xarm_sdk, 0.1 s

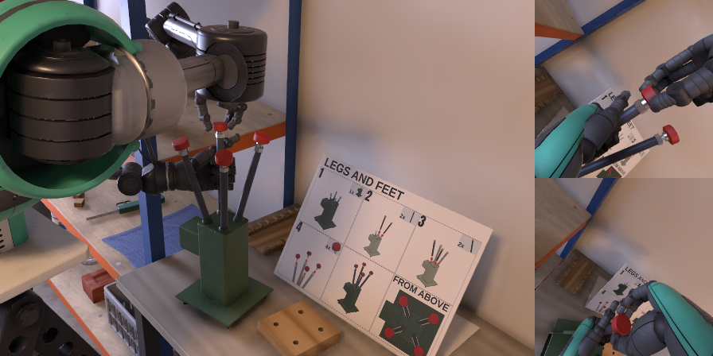R 514 87 391, -14 -14 -98, 95 -31 -9, 28, tips 15 25 125, 23 67 125, 6 69 125, -10 41 58, -22 41 52. L 507 18 316, 23 -96 16, -96 -20 19, 0, tips 64 -98 78, 23 -43 56, 5 -45 53, -12 -44 53, -28 -41 60. Base. Camera -283 -741 897, 66 58 -48, 66 -75 1
right.set_servo_cartesian([513.6, 86.6, 391.4, -174.5, 10.0, 72.7])
right.set_gripper_position(247)
right.move_thumb(14.6, 25.0, 124.5)
right.move_index(23.1, 67.1, 125.0)
right.move_middle(6.4, 68.7, 125.2)
right.move_ring(-10.0, 40.9, 57.7)
right.move_little(-21.9, 41.1, 52.3)
left.set_servo_cartesian([507.1, 18.5, 316.4, 50.1, -76.0, 52.3])
left.set_gripper_position(0)
left.move_thumb(63.5, -97.9, 77.9)
left.move_index(23.2, -43.4, 56.4)
left.move_middle(5.1, -44.7, 53.4)
left.move_ring(-12.0, -43.7, 53.0)
left.move_little(-28.3, -41.4, 60.5)
base.move(0.0, 0.0, 0.0)

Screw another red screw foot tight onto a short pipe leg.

right.set_servo_cartesian([512.0, 84.4, 391.4, -174.8, 10.7, 71.4])
right.set_gripper_position(279)
right.move_thumb(14.7, 22.6, 124.5)
right.move_index(23.1, 69.6, 125.0)
right.move_middle(6.4, 70.3, 125.3)
right.move_ring(-10.1, 41.0, 57.9)
right.move_little(-21.6, 41.0, 52.5)
left.set_servo_cartesian([505.9, 16.8, 315.5, 55.0, -76.9, 47.8])
left.move_thumb(64.8, -95.1, 79.9)
left.move_index(23.3, -45.1, 56.1)
left.move_middle(5.1, -46.6, 53.2)
left.move_ring(-12.1, -45.0, 50.7)
left.move_little(-28.3, -41.4, 58.4)
